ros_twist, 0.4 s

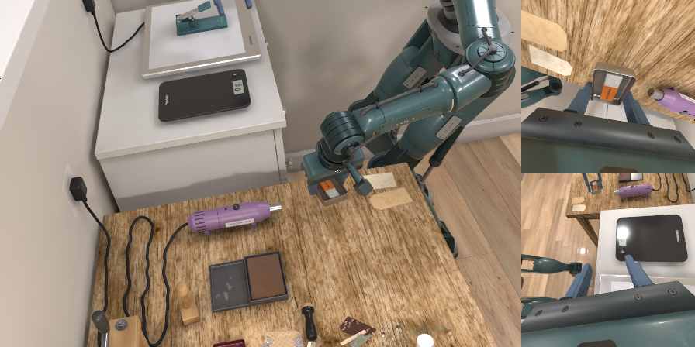R 538 70 1022, -14 64 -75, 98 22 1, 60. L 419 526 820, 9 -39 -92, 97 22 1, 54. Camera 558 1373 1628, -1 -75 -66, -98 12 -12

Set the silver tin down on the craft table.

right_twist: {linear: {x: 0.000, y: 0.000, z: 0.000}, angular: {x: 0.00, y: 0.00, z: 0.00}}
right_gripper: {position: 0.060}
left_twist: {linear: {x: -0.007, y: 0.028, z: -0.102}, angular: {x: 0.00, y: 0.00, z: 0.00}}
left_gripper: {position: 0.044}
